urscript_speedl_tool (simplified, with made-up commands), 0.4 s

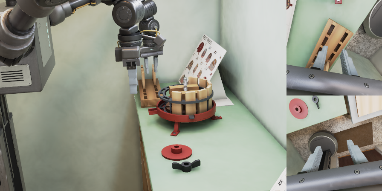R -47 346 1049, 0 100 0, 0 0 -100, 60. L 10 506 1756, 0 100 0, -94 0 -33, 32. Base. Camera 676, -2 34 94, 100 6 0

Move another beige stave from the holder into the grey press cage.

right: speedl(in_tool([0.000, -0.001, 0.000, 0.00, 0.00, 0.00]), a=5)
right: rq_move(116)
left: speedl(in_tool([-0.267, -0.005, 0.028, 0.00, 0.00, 0.54]), a=5)
left: rq_move(181)
set_base([0.000, 0.000, 0.000])
